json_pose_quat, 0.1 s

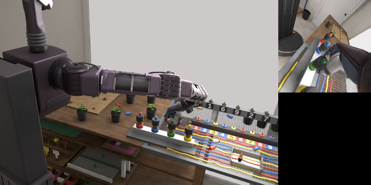R 456 -371 118, 0 0 -100, -5 100 0, 28, tips 12 11 105, 13 67 105, 6 37 56, -9 35 49, -19 35 44. Base. Camera -481 -747 773, 76 46 -45, 54 -84 5
{"arm": {"position": [0.456, -0.371, 0.118], "rotation": [0.002, 0.025, -1.000, -0.001], "gripper": 0.028, "thumb": [0.012, 0.011, 0.105], "index": [0.013, 0.067, 0.105], "middle": [0.006, 0.037, 0.056], "ring": [-0.009, 0.035, 0.049], "little": [-0.019, 0.035, 0.044]}, "base": [0.000, 0.000, 0.000]}

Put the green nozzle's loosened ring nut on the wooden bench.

{"arm": {"position": [0.455, -0.372, 0.117], "rotation": [0.003, -0.197, -0.980, 0.002], "gripper": 0.030, "thumb": [0.012, 0.010, 0.105], "middle": [0.006, 0.037, 0.061], "ring": [-0.009, 0.034, 0.054], "little": [-0.018, 0.034, 0.048]}}
